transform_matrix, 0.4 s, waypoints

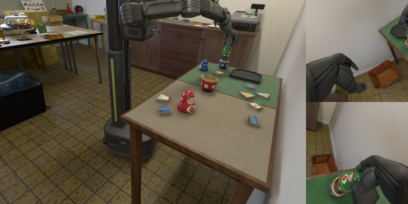R 621 120 956, 0 0 -100, 92 40 0, 27, tips 12 20 104, 18 58 105, 3 60 105, -10 54 102, -23 55 91. L 552 384 1042, 0 -1 -100, -100 -1 0, 26, tips 13 -13 105, 12 -66 105, 5 -36 62, -8 -34 55, -18 -33 50. Base. Camera 488 -1166 1205, -23 83 -51, 95 29 5
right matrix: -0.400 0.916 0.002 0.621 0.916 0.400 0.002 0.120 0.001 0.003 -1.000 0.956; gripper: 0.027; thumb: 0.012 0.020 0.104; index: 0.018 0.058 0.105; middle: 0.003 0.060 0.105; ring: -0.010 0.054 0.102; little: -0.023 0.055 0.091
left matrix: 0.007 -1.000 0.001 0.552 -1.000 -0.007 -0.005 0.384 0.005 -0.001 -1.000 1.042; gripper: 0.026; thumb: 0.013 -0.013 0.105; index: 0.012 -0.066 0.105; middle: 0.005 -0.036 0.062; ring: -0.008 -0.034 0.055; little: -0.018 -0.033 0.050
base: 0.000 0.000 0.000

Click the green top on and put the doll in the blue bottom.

right matrix: -0.386 0.922 0.005 0.623 0.922 0.386 -0.001 0.118 -0.002 0.004 -1.000 0.905; gripper: 0.013; thumb: 0.013 0.038 0.099; index: 0.017 0.048 0.102; middle: 0.003 0.053 0.103; little: -0.023 0.056 0.091
left matrix: 0.007 -1.000 0.001 0.551 -1.000 -0.007 -0.006 0.384 0.006 -0.001 -1.000 1.042; gripper: 0.025; index: 0.013 -0.066 0.105; little: -0.018 -0.032 0.049
base: 0.000 0.000 0.001
